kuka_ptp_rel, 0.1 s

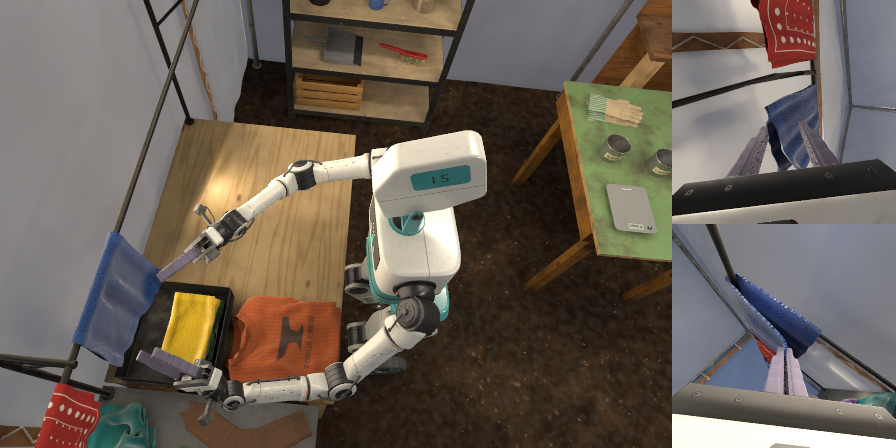R joints 72 5 -59 66 -134 -1 78, 696 153 1243, 59 74 32, 53 -5 -85, 3. L joints 41 25 -7 65 -10 38 -54, 709 332 1201, 65 -29 70, -72 6 69, 58. Torso joints 337. Base. Camera 341 550 2304, -7 -45 -89, -100 4 6

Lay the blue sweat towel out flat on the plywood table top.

R: PTP_REL {A1 -1.96, A2 -0.98, A3 3.65, A4 2.33, A5 -1.35, A6 4.14, A7 -0.64}
R: GRIP(0.0)
L: GRIP(58.7)
